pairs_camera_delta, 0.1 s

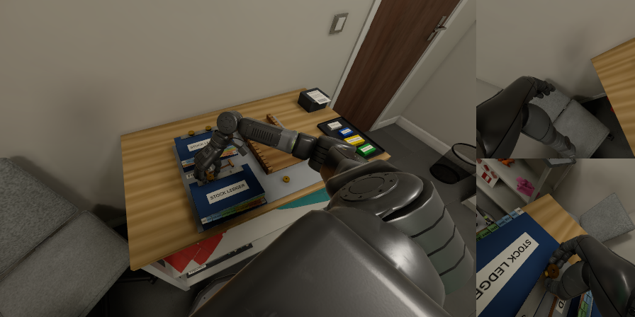R -101 66 700, 0 64 77, -83 43 -35, 25, tips 15 27 124, 24 67 126, 6 67 124, -10 43 56, -22 42 51. L -465 -39 320, 0 64 77, 62 61 -50, 96, tips 15 12 123, 21 -106 124, 4 -106 125, -13 -107 122, -28 -104 102. Base. Head -38 50. Camera 663, 0 -64 -77

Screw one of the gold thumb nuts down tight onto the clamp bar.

R: position x=-1 y=+0 z=-1 rotation rx=-0.2 ry=-19.5 rz=-23.4 grip=+1 thumb thumb_x=+0 thumb_y=+0 thumb_z=+0 index index_x=+0 index_y=+0 index_z=+0 middle middle_x=+0 middle_y=+0 middle_z=+0 ring ring_x=+0 ring_y=+0 ring_z=+1 little little_x=+1 little_y=-1 little_z=+1 | L: position x=+0 y=+0 z=+0 | base forward=+0 left=+0 turn_left=+0.0
